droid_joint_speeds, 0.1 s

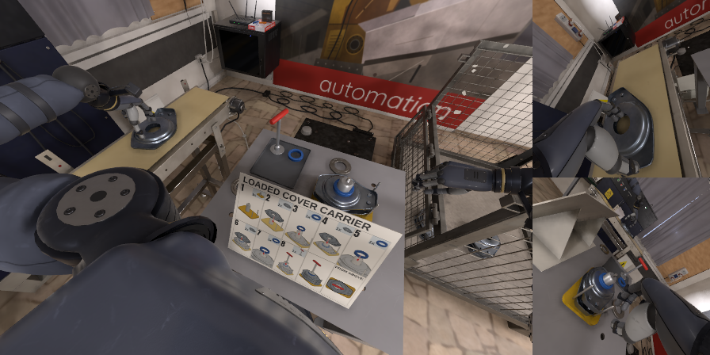R joints 60 21 -33 48 92 -92 -98, 641 -152 884, 16 31 -94, -30 92 25, 22, tips 15 28 124, 24 65 125, 6 65 125, -10 40 66, -21 39 59. L joints 82 128 -88 108 77 -51 28, 253 682 957, 0 0 -100, -74 -67 0, 80, tips 14 1 124, 24 -94 125, 7 -94 125, -10 -41 66, -21 -39 59. Torso joints 652. Base. Head 38 54. Camera 108 45 1354, 46 36 -81, 62 -79 0

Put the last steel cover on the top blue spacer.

[0.02, -0.01, 0.00, -0.04, 0.00, -0.01, -0.02, 0.77, 0.000, 0.000, 0.000, 0.000, 0.000, 0.000, 0.000, 0.000, 0.000, 0.000, 0.000, 0.000, 0.000, 0.000, 0.000, 0.09, 0.02, -0.18, -0.27, 0.42, 0.17, -0.83, 0.17, 0.000, 0.000, 0.000, 0.000, 0.000, 0.000, 0.000, 0.000, 0.000, 0.000, 0.000, 0.000, 0.000, 0.000, 0.000, -0.003, 0.000, 0.000, 0.00, 0.00, 0.00]
